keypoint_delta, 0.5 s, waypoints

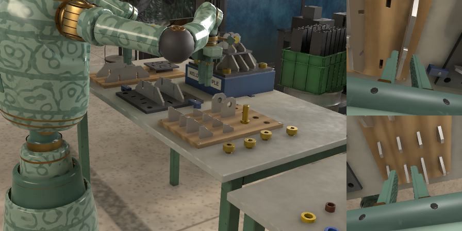R 113 394 1383, 0 100 -1, 53 -1 -85, 24. L -193 455 1891, -1 100 0, 54 0 -84, 23. Base. Camera 1376, 1 35 94, 100 -2 0

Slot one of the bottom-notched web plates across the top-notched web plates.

R500500500 L501541501502500500502500500 B500500500
